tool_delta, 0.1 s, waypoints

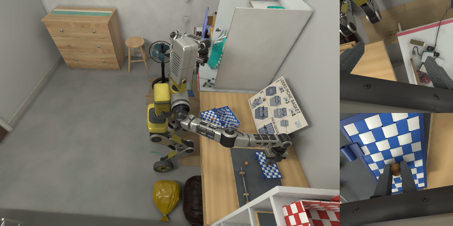R 609 1017 415, 0 98 -20, 100 0 0, 16. L 248 876 1145, -3 100 2, 52 0 85, 110. Base. Camera 1068, 1 79 62, 100 -1 0

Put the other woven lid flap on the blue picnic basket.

R517491452500500500484 L500500500500500500500 B500500500
